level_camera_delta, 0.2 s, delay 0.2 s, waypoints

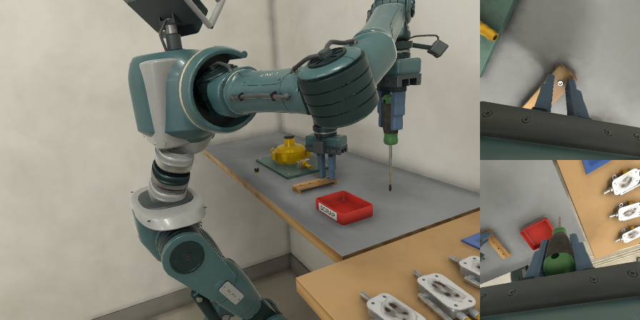R 286 151 652, -1 100 -2, 15 -2 -99, 32. L 222 351 922, 0 100 -1, 72 -1 -69, 20. Base. Camera 380, -3 29 96, 99 11 0

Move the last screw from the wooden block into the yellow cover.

R500500500500500500468 L500500500500500500480 B500500500
